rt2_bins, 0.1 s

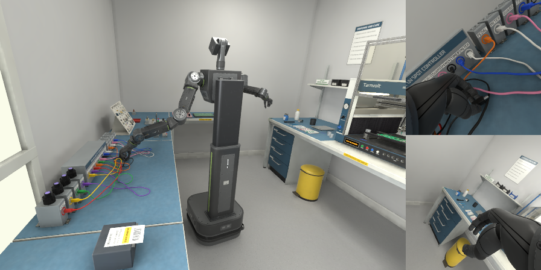R 181 -599 1103, 16 -25 -95, 26 -92 29, 28, tips 13 19 104, 20 60 105, 5 60 105, -8 34 56, -18 32 50. L -28 706 823, 9 -3 -100, -24 -97 1, 7, tips 11 -29 105, 20 -47 106, 5 -50 105, -8 -34 48, -18 -34 43. Base. Camera -1319 705 1394, 88 -37 -31, -38 -92 4

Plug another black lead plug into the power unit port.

0 128 128 128 128 128 128 165 128 128 128 128 128 128 128 128 128 128 128 128 128 128 128 127 125 138 128 128 128 255 128 128 128 128 128 128 128 128 128 128 128 128 128 128 128 128 128 128
